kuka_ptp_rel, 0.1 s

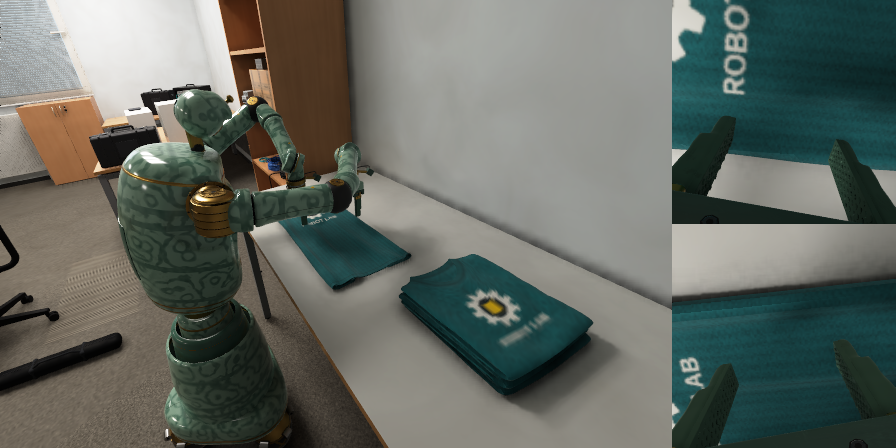R joints 98 10 -80 70 -139 118 11, 595 -35 74, -1 1 -100, 13 -99 -1, 74. L joints 135 8 -121 114 129 -66 102, 415 18 77, 0 0 -100, -13 -99 0, 72. Torso joints 197. Base. Camera 59 -1014 623, 38 79 -48, 88 -47 -9

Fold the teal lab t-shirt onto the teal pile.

R: PTP_REL {A1 -0.47, A2 -0.81, A3 0.33, A4 -0.46, A5 -0.62, A6 -0.21, A7 2.50}
L: PTP_REL {A1 0.07, A2 -1.96, A3 -0.14, A4 -0.76, A5 -0.01, A6 0.76, A7 2.50}
L: GRIP(75.3)
